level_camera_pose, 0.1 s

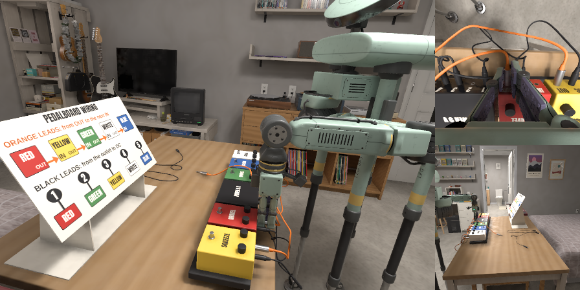R 149 394 544, 2 100 0, -19 0 -98, 12. Base. Camera 1216, 2 33 94, 100 -5 0
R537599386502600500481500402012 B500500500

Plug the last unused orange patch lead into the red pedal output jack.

R536598386501600500481500402000
